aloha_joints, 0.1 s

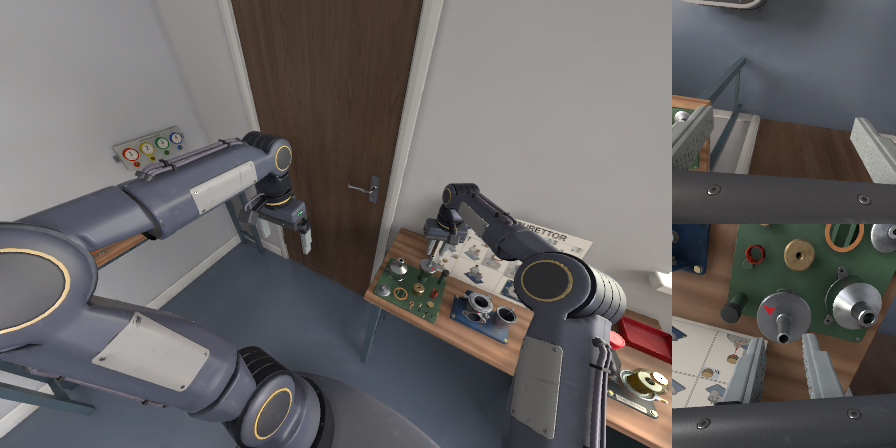R joints -15 62 10 47 -29 80 12, 625 -45 170, 1 0 -100, -27 96 -1, 29. L joints -7 -7 -7 102 -21 86 1, 330 315 338, 0 0 -100, 0 100 0, 110. Torso joints 524. Base. Camera 47 38 741, 66 32 -68, 44 -90 0
[-0.124, -0.128, -0.130, 1.777, -0.368, 1.495, 0.024, 1.00, -0.255, 1.080, 0.182, 0.824, -0.503, 1.393, 0.206, 0.26, 0.524, 0.000, 0.000, 0.000]

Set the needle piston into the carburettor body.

[-0.124, -0.128, -0.130, 1.776, -0.368, 1.495, 0.024, 1.00, -0.250, 1.098, 0.179, 0.819, -0.504, 1.378, 0.204, 0.26, 0.524, 0.000, 0.000, 0.000]
